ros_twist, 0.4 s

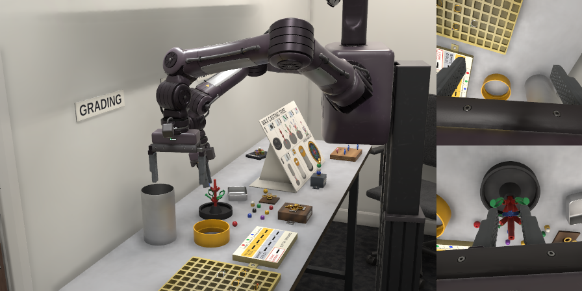R 509 -17 113, -20 1 -98, 0 -100 -1, 28. L 485 397 273, -1 0 -100, 100 0 -1, 110. Base. Camera 134 1566 696, 20 -94 -27, -98 -20 -2

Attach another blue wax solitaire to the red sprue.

right_twist: {linear: {x: -0.002, y: -0.003, z: 0.001}, angular: {x: 0.00, y: 0.00, z: 0.00}}
right_gripper: {position: 0.028}
left_twist: {linear: {x: 0.000, y: 0.000, z: 0.000}, angular: {x: 0.00, y: 0.00, z: 0.00}}
left_gripper: {position: 0.110}
cmd_vel: {linear: {x: 0.000, y: 0.000}, angular: {z: 0.000}}
